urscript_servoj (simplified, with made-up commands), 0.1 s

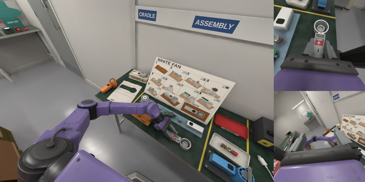R joints 145 108 93 141 131 58 -5, 291 -189 1429, 47 88 -7, 81 -47 -36, 94. L joints 55 35 101 98 92 56 -77, 425 -55 933, -17 -80 -58, -98 22 -1, 36. Torso joints 827. Base. Camera 123 35 1545, 63 30 -72, 44 -90 0
right: servoj([2.5366, 1.8805, 1.6242, 2.4624, 2.2786, 1.0159, -0.0787])
right: rq_move(0)
left: servoj([0.9607, 0.6154, 1.7615, 1.7118, 1.6089, 0.9688, -1.3382])
left: rq_move(158)
set_torso([0.827])
set_base([0.000, 0.000, 0.0000])

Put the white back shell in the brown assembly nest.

left: servoj([0.9726, 0.6275, 1.7665, 1.7288, 1.6105, 0.9780, -1.3280])
left: rq_move(163)
